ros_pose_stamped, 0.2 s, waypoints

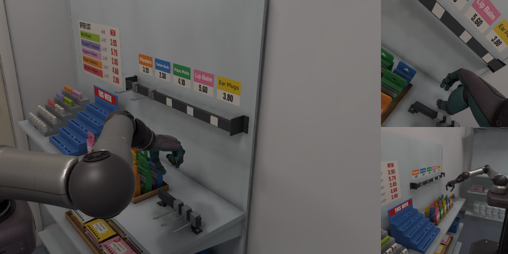R 549 -11 142, 24 0 -97, 97 -1 24, 29, tips 15 25 125, 24 69 126, 6 69 126, -10 40 66, -22 39 59. Base. Camera -1 -759 642, 60 71 -37, 77 -64 1
pose: {position: {x: 0.5488, y: -0.0111, z: 0.1417}, orientation: {x: 0.706, y: 0.698, z: 0.086, w: 0.086}}
gripper: {position: 0.0291}
thumb: {thumb_x: 0.0149, thumb_y: 0.0246, thumb_z: 0.1245}
index: {index_x: 0.0237, index_y: 0.0686, index_z: 0.1257}
middle: {middle_x: 0.0064, middle_y: 0.0689, middle_z: 0.1258}
ring: {ring_x: -0.0098, ring_y: 0.0401, ring_z: 0.0661}
little: {little_x: -0.0215, little_y: 0.0391, little_z: 0.0595}
base: {forward: 0.0000, left: 0.0000, turn_left: 0.000}

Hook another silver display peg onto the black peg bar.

pose: {position: {x: 0.5399, y: -0.0551, z: 0.0997}, orientation: {x: 0.705, y: 0.698, z: 0.085, w: 0.088}}
gripper: {position: 0.0293}
thumb: {thumb_x: 0.0146, thumb_y: 0.0239, thumb_z: 0.1246}
index: {index_x: 0.0236, index_y: 0.0685, index_z: 0.1259}
ring: {ring_x: -0.0099, ring_y: 0.0401, ring_z: 0.0658}
little: {little_x: -0.0211, little_y: 0.0384, little_z: 0.0587}
base: {forward: 0.0003, left: 0.0007, turn_left: 0.000}
